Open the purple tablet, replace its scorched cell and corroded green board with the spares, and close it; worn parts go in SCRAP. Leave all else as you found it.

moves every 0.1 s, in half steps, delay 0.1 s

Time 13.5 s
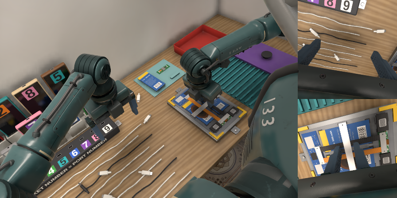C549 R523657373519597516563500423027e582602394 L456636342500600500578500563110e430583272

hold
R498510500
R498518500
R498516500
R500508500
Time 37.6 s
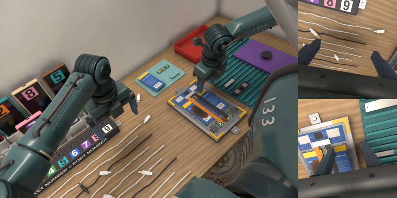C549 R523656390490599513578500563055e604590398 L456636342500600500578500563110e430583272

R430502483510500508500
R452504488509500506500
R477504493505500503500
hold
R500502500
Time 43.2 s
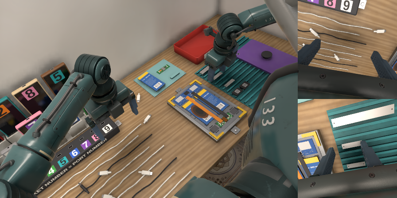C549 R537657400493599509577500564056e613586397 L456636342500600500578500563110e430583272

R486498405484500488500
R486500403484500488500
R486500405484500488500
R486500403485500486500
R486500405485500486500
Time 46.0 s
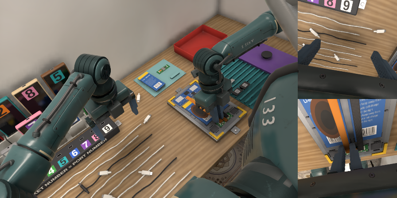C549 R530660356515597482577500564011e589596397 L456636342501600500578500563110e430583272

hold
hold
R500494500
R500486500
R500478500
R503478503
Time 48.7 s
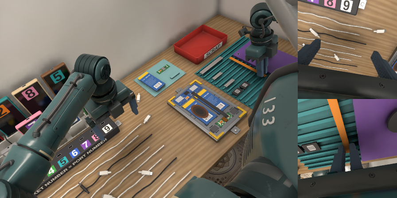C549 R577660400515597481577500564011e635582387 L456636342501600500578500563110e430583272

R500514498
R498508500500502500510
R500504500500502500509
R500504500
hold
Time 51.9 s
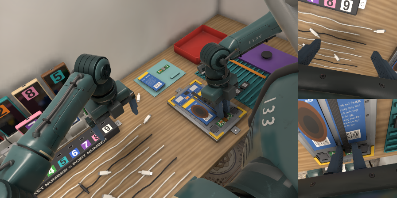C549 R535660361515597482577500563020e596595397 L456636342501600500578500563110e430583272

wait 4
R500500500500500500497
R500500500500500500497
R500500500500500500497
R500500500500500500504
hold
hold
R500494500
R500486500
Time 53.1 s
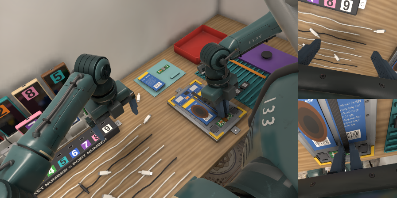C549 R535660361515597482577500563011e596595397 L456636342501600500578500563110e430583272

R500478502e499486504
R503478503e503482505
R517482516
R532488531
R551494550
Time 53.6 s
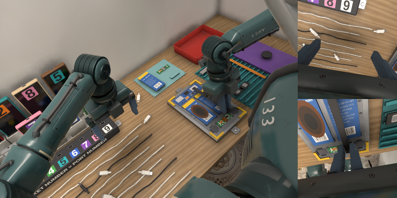C549 R537655363515597482577500563012e598592398 L456636342501600500578500563110e430583272

R563498561
R570500566
R572502567
R571502568
R569502568
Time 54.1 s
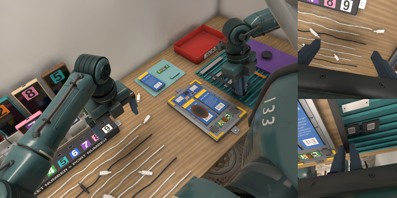C549 R554655379515597481577500563011e617586395 L456636342501600500578500563110e430583272

R569508568
R566516563
R549524547
R531526529
R514520513
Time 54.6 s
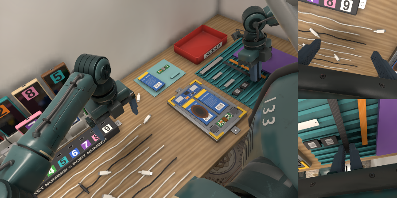C549 R570659394515597481577500563011e631583389 L456636342501600500578500563110e430583272

hold
R500500500
hold
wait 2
R500506500
R500512500
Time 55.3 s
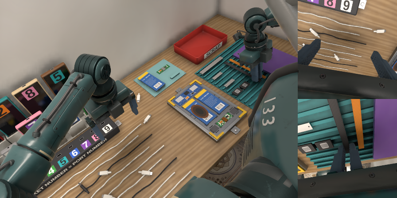C549 R571660395515597481577500563011e632583389 L456636342501600500578500563110e430583272

R500512500
R500508500500500500510
R500504500500500500509
hold
hold
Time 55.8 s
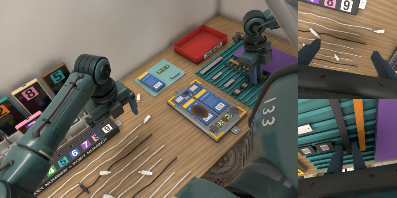C549 R571662395515597481577500563020e631584389 L456636342501600500578500563110e430583272

hold
hold
R502492502501502506500
R496480499501502513500
R473472482501502515500
R446472464499500514533
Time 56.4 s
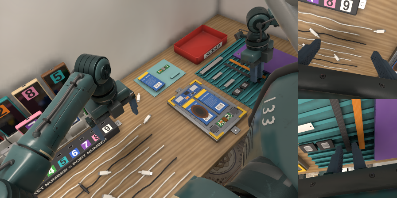C549 R569659393508598482578505563020e634582388 L456636342500600500578500563110e430583272

R423480451499500514500
R410490442501502515500e454508525
R407498439501502515500e443514527
R405498439499502516500
R405500437499502516500
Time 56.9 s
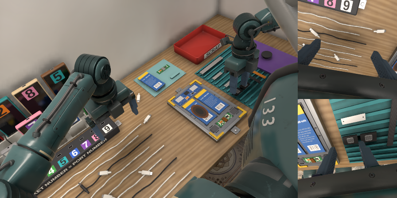C549 R549656381497598482577514562053e625584392 L456636342500600500578500563110e430583272

R405500439501500516500
R405500439501500515500
R409500439499502516500
R427502451499502516500
R448504464499500514500
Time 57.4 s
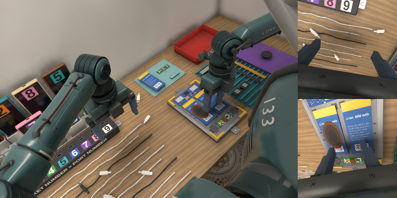C549 R525656365483597482575524561053e606592397 L456636342500600500578500563110e430583272

R473504482500500510500
hold
hold
hold
R500500500
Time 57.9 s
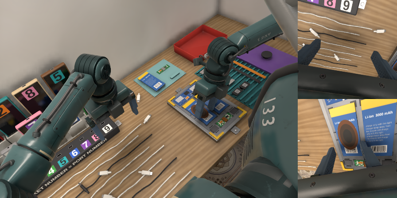C549 R520657362477596482574529561053e602595397 L456636342501600500578500563110e430583272

hold
R500502500
R500508502
R500512500
R500510500
R500506500
R498504500
R498502500
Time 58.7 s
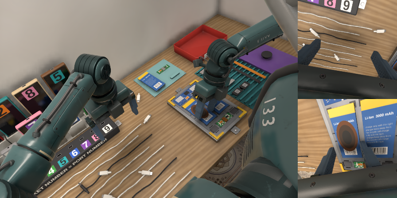C549 R519658362477596482574529561053e602596397 L456636342500600500578500563110e430583272

R500500500
hold
R503500503
R503504503506500493500
R502508500516500481500
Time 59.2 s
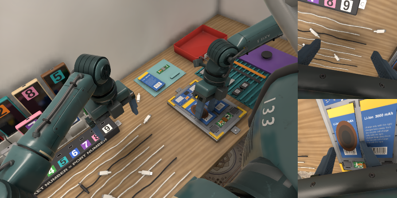C549 R520658362478596482574528561053e602595397 L456636342501600500578500563110e430583272

R498512500522500472500e425496504
R498514500525500469500e416494502
R500512500522500476500
R500510500
hold
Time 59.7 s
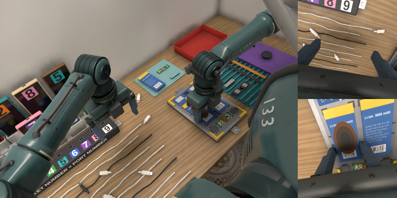C549 R520661362500600501577500564053e585595397 L456636342501600500578500563110e430583272

R500504500
hold
R500504500498500500493
hold
hold
hold
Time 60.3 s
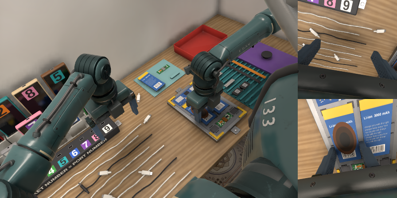C549 R520661362500600500577500563050e585595397 L456636342500600500578500563110e430583272

R498504500500500502496
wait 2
R500502500
R500496500
R500486502
R499476506500502500500
R502466527
R505460554500502500500
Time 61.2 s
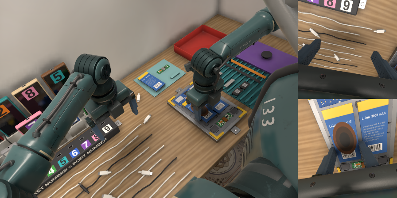C549 R520658363500600500578500563050e585594397 L456636342501600500578500563110e430583272

R508468586
R511482603500502500500
R513494611
R511498611500502500500
R511500613
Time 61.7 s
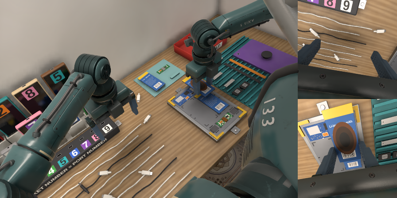C549 R523652387500600500579500562050e595588399 L456636342501600500578500563110e430583272

R511500611502502500500
R511500613502504500500
R511500613
R511500613
R511500611502502500500
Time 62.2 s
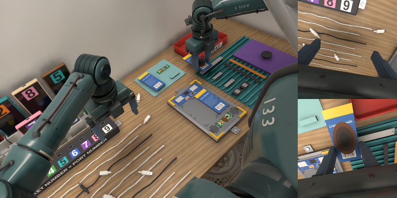C549 R526652416500600500580500560050e598586399 L456636342500600500578500563110e430583272

R511500611
R511500609502502500500
R508502588502502500500
R505506562
R502506529
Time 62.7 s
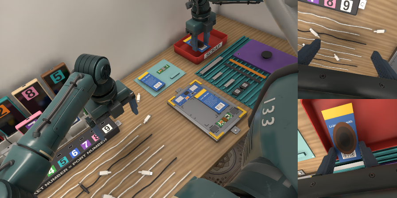C549 R529653442500600500581500558050e590586399 L456636342500600500578500563110e430583272

hold
R500500500
hold
R500502500
R497512503
R495524505
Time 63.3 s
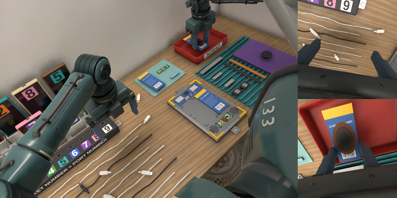C549 R529654445500600501581500559050e588586399 L456636342501600500578500563110e430583272

R495538505
R495542503
R500534502
R500522500
R500514500
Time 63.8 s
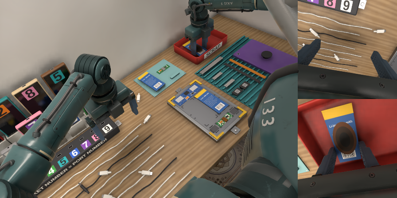C549 R528662446500600500581500559050e584590398 L456636342501600500578500563110e430583272

R500510500500500500510
R500504500500500500506
hold
hold
hold
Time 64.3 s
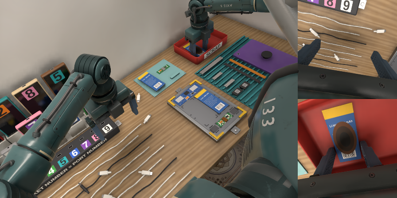C549 R528664445500600500581500559056e583591398 L456636342501600500578500563110e430583272

hold
R500458500
R497422497500498500500
R476418480500496500500
R454446457498494500507
R435474443498494500500
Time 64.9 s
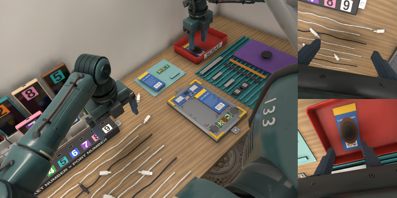C549 R525651443500600501580500560056e586586399 L456636342500600500578500563110e430583272

R426490435500496500500
R423500430500496500500
R423502430500496500500
R423502432500494500500
R421504430
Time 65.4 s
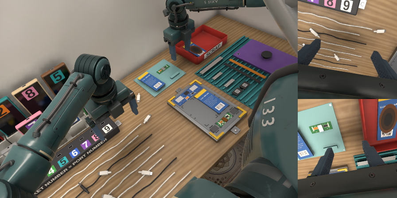C549 R506649426500600500577500563063e576585398 L456636342500600500578500563110e430583272

R423508432498496500500
R424514433498496500500
R428526435500494500500
R433536441
R452544459500496500500
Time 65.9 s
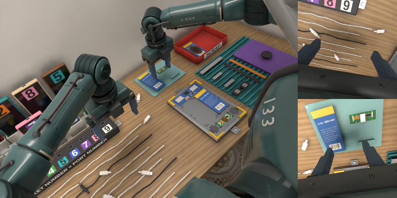C549 R486653409500600500574500567063e559587392 L456636342500600500578500563110e430583272

R474542478500496500500
R491528492
hold
hold
hold
R497506505
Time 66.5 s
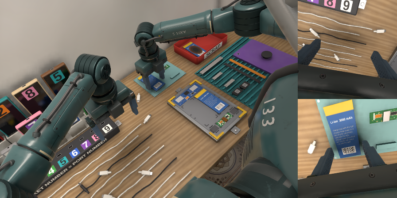C549 R481660404501600500573500568063e552591386 L456636342500600500578500563110e430583272

R496512509
R496512507
R497508503
hold
hold
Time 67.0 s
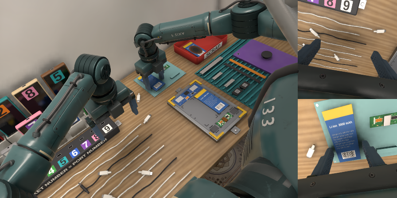C549 R480662406500600500573500568063e550592385 L456636342501600500578500563110e430583272

hold
R500500500500502500484
hold
hold
hold
hold
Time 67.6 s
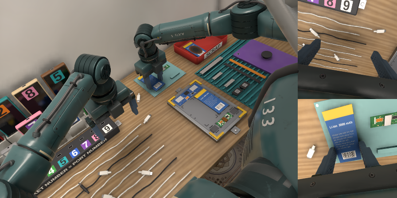C549 R480662406500600500574500568050e550592385 L456636342501600500578500563110e430583272

hold
R500500500500500500496
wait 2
R502488498
R505478495
R523474476500502500500
R545480452
R563490436500502500500
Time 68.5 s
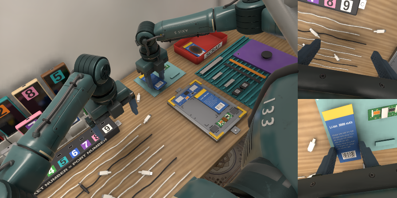C549 R483658402500600500574499567050e554591388 L456636342501600500578500563110e430583272

R571496425498504500500
R575500418
R575500418
R576502420500502500500
R576502420500504500500
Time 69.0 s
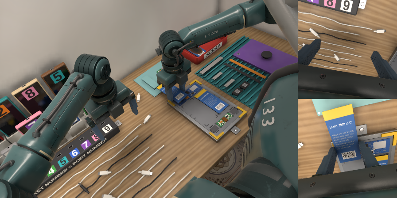C549 R501657383500600500575500566050e572591396 L456636342501600500578500563110e430583272

R577500418
R572502421498502498500
R556508438498502498500e524502503
R537512459
R518510481500502500500
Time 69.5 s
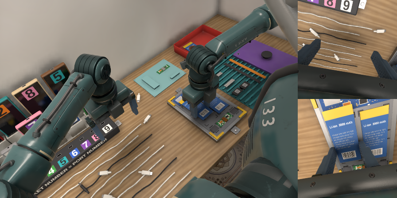C549 R519659364500600500577500564050e584592398 L456636342501600500578500563110e430583272

R506504493
hold
R500500500
hold
R500504500
R498508498
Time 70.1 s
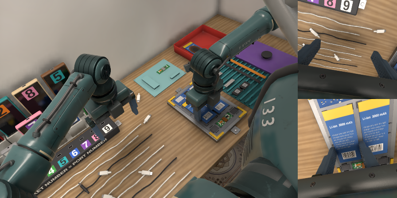C549 R519659363500600500578500563050e585593398 L456636342501600500578500563110e430583272

R498508498
R500506500
R500504502
R502502502
hold
